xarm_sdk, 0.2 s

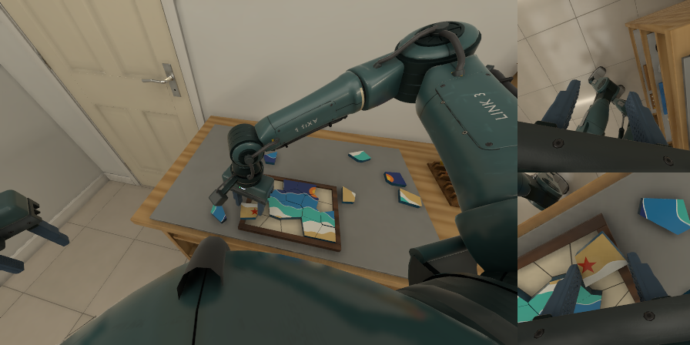R 363 -52 67, 0 0 -100, 64 77 0, 56. L 304 347 148, 0 0 -100, 53 -85 0, 56. Base. Head -13 48. Camera 106 -18 486, 65 -15 -74, -22 -97 0
right.set_servo_cartesian([363.4, -52.0, 67.2, -180.0, 0.2, 140.5])
right.set_gripper_position(431)
left.set_servo_cartesian([304.0, 346.6, 148.3, 179.8, 0.1, 31.8])
left.set_gripper_position(430)
base.move(0.0, 0.0, 0.0)
head.move(-13.0, 47.9)

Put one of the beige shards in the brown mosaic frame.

right.set_servo_cartesian([355.3, -62.9, 63.2, -179.9, -0.1, 129.8])
right.set_gripper_position(371)
left.set_servo_cartesian([303.8, 346.7, 148.0, 179.8, 0.1, 31.8])
